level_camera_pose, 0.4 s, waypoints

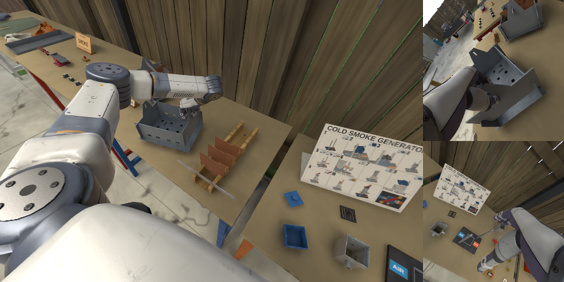R 563 206 -69, 0 100 0, 54 0 84, 96, tips 15 -12 123, 21 106 124, 4 106 125, -13 107 122, -28 104 102. L -94 541 611, -5 100 4, 89 6 -45, 0, tips 15 -41 125, 21 -54 126, 4 -53 125, -13 -51 122, -28 -51 109. Head 33 50. Camera 714, 0 77 64, 100 0 0
R641552233500600500554500584096t500500500i500500500m500500500r500500500l500500500 L477635403495600504589506455000t500500500i500500500m500500500r500500500l500500500 E500500

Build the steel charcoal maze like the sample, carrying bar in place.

R641552232500600500554500584096 L476637402495600503589506454001t499482493i498511496m500503499r501502499
